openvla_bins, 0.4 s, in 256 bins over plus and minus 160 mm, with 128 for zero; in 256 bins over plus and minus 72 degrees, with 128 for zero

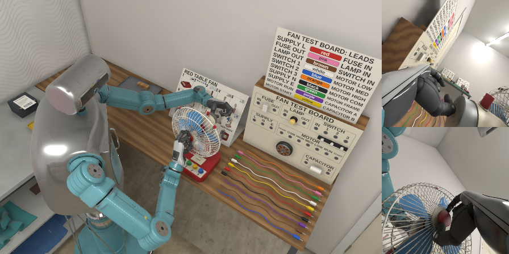R 2 44 1383, 64 -54 56, -17 -80 -58, 20, tips 17 23 106, 18 70 108, 6 45 63. L 146 -42 1462, 2 79 -62, -98 15 15, 13, tips 17 -27 105, 18 -68 108, 7 -43 74. Base. Camera 1281, 2 -70 -71

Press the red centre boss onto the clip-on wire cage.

126 129 127 128 128 128 12 128 128 128 128 128 128 128 128 128 130 126 131 128 128 128 61 128 128 128 128 128 128 128 128 128 128 128 128
